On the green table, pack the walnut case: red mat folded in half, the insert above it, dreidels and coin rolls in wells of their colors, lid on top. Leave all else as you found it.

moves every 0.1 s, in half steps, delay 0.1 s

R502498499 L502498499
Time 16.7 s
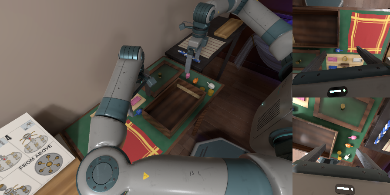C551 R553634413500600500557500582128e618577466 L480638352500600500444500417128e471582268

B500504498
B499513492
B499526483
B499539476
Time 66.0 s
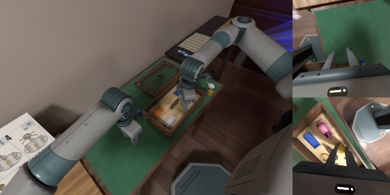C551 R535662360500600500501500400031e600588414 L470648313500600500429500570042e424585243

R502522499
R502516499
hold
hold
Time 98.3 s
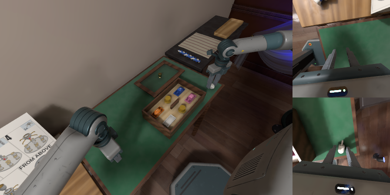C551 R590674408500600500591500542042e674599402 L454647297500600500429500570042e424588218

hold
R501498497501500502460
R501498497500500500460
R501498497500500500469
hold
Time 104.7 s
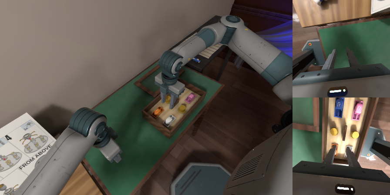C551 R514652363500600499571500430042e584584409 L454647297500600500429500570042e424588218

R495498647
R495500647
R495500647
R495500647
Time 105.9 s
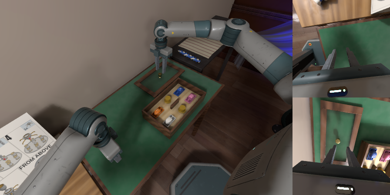C551 R511657432500600499571499430042e594589413 L454647297500600500429500570042e424588218

hold
R500512509
hold
hold
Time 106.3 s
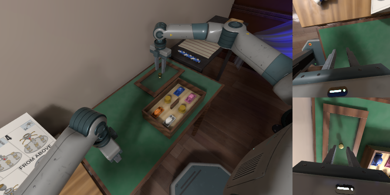C551 R510661436500600500571500430042e592592412 L454647297500600500429500570042e424588218

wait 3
R501498497
hold
hold
R501510497
R501522497
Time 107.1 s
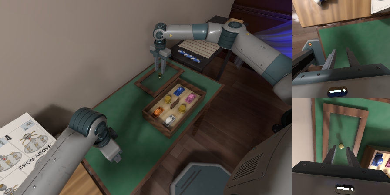C551 R510661436500600500571500430042e592592412 L454647297500600500429500570042e424588218

R503538496
R502544499
R503544498
R502538499
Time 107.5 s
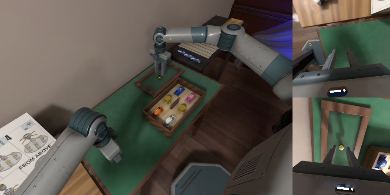C551 R510667436500600500571500430042e592595412 L454647297500600500429500570042e424588218

R502526499
hold
hold
hold
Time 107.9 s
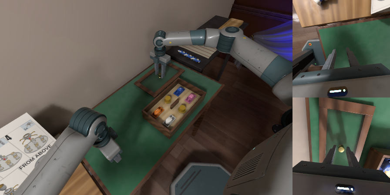C551 R510672436500600500571500430042e592598412 L454647297500600500429500570042e424588218

hold
R503498498500500500460
R503498498500500500460
R503498498500500500474
hold
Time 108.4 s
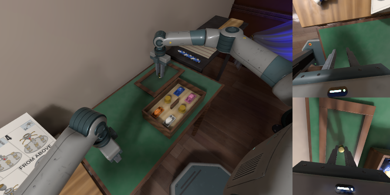C551 R510672436500600500571500430025e592598412 L454647297500600500429500570042e424588218

R502486499
R501466497
R502436495e496462497
R504402486 Le500496504
R508382468
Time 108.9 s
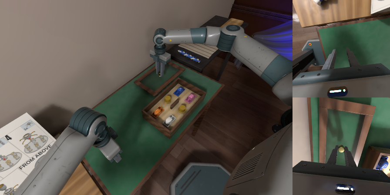C551 R510667436500600500571500430025e592596412 L454647297500600500429500570042e424588218

R515380444
R522398417
R528426393497500499500
R531452375
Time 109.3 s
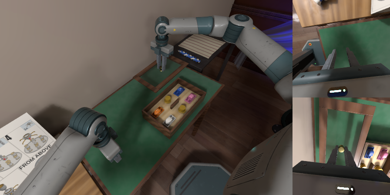C551 R512649427500600501571501430025e596585413 L454647297500600500429500570042e424587218

R534474367495500498500
R535488361
R535494361495500498500
R534496360
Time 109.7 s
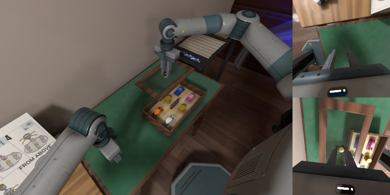C551 R517645406500600499571499429025e601582414 L454647297500600500429500570042e424587218

R534498360495500498500
R532502361
R533506362e482498496
R529512379e476498495
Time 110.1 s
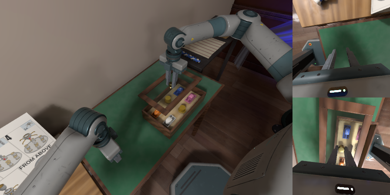C551 R522645384501600498571498429025e602582414 L454647297500600500429500570042e424587218

R524516404e480504497
R517516436e486506499
hold
hold
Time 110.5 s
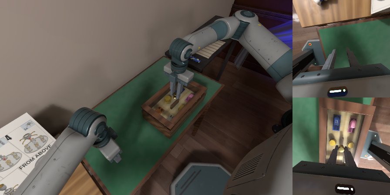C551 R525648369501600497571497429025e599582413 L454647297500600500429500570042e424587218

hold
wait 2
R502504499
R502510499499500498500
R502516499
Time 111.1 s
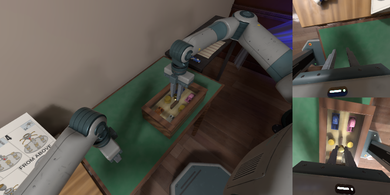C551 R526649368501600497571497429025e598582413 L454647297500600500429500570042e424587218

R501514502
R503510505
R502506508
R504504507501500502500
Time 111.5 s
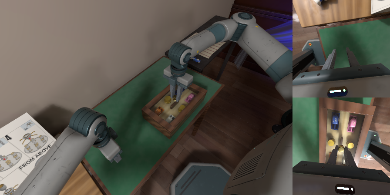C551 R525652369502600496571496430025e598584413 L454647297500600500429500570042e424587218

R502504503504500503500
R503506501506500503500
R502506499506500503500
R503506496505500502500
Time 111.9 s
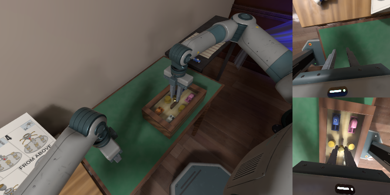C551 R525653370501600498571498429025e599584413 L454647297500600500429500570042e424587218

R503504496
hold
hold
hold
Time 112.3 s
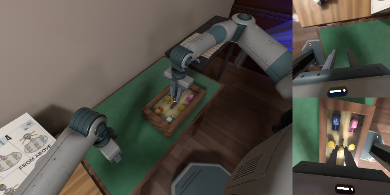C551 R525654369500600500571500429025e598585413 L454647297500600500429500570042e424587218

R503502498500500500540
R503502498500500500540
R502502499500500500540
R502500499500500500517
hold
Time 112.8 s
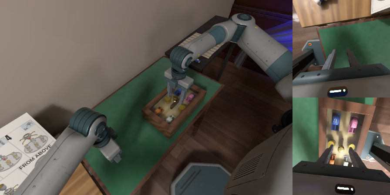C551 R526654369500600500571500429069e598585413 L454647297500600500429500570042e424587218

hold
R502488499
R502470499
R503444501
R504418503
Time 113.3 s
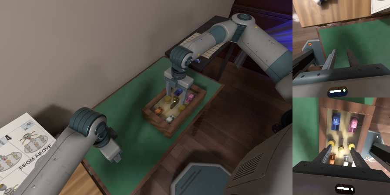C551 R526653369500600500571500429080e598584413 L454647297500600500429500570042e424587218

R513402511
R525396525e537442497
R543406540
R556422556
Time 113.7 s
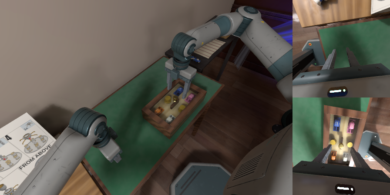C551 R527639371500600500571500429080e600576412 L454647297500600500429500570042e424587218

R559444557
R553462551
R538480536
R522490520
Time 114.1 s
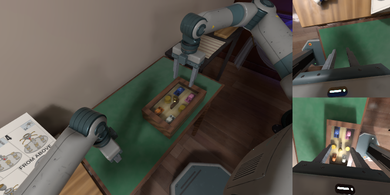C551 R535629379500600500571500429080e612572413 L454647297500600500429500570042e424587218

hold
hold
hold
hold
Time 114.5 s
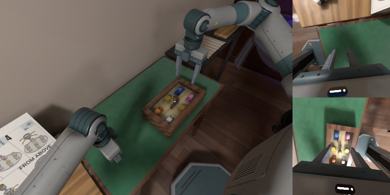C551 R538628382500600500571500429080e615572413 L454647297500600500429500570042e424587218

hold
hold
hold
hold
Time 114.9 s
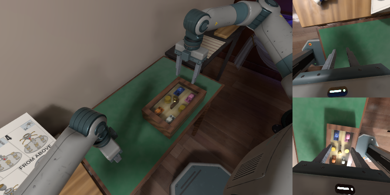C551 R538628382500600500571500429080e615572413 L454647297500600500429500570042e424587218

hold
hold
hold
hold
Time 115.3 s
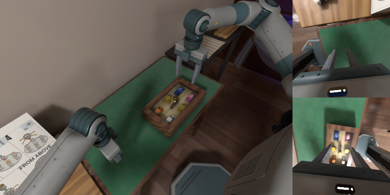C551 R538628382500600500571500429080e615572413 L454647297500600500429500570042e424587218

done
